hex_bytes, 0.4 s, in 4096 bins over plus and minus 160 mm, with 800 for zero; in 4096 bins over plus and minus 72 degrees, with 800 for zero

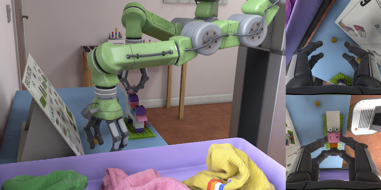R -26 309 1105, 1 100 1, 95 -1 32, 25, tips 18 -19 146, 18 22 147, -18 5 141, -18 -5 141. L -96 408 832, 0 100 0, -82 0 57, 55, tips 18 35 146, 18 -35 147, -18 -36 146, -18 35 146. Base. Camera 460, 1 29 96, 100 -3 0

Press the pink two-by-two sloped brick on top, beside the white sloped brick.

8017FB854800800800EC88008008008008008008008008008008008008008008008008008008FB800800800800800800800800800800800800800800800
